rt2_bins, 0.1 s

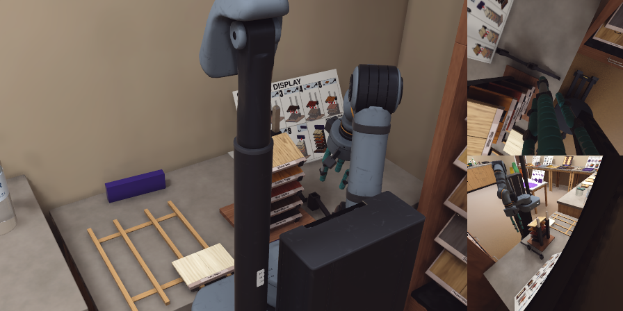R 352 -365 195, 34 -13 -93, -42 -91 -3, 50. Base. Camera -566 495 1037, 73 -43 -53, -51 -86 0

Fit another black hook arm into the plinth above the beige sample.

0 136 123 110 128 134 144 156 128 128 128
